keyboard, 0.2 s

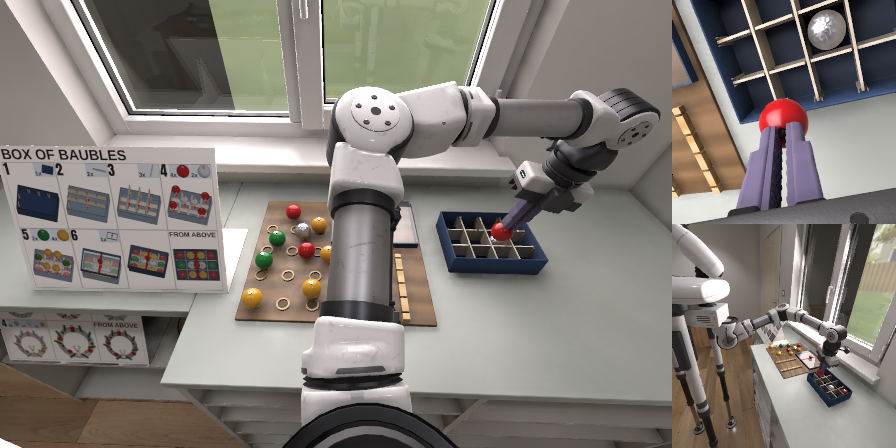R 343 410 413, -21 97 8, 97 22 -10, 6. Base. Head 16 45. Camera 560, 0 71 71, 100 0 0

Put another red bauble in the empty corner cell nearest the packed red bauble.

> d47 r3 w2 i3 q1 l5
